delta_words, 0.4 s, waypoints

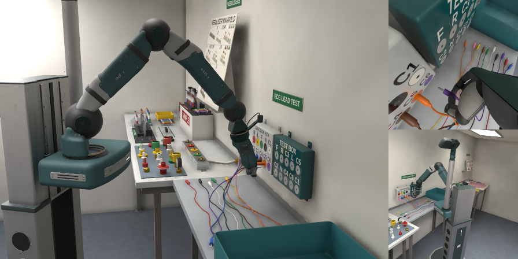R 201 450 1349, 15 75 64, 17 62 -77, 0, tips 18 35 106, 19 56 108, 7 45 62. Base. Camera 575, 0 22 98, 100 0 0

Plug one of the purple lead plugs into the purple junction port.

R right 11 up 1 near 1 tipaway 0 close 1t501506497i501493496m500500500
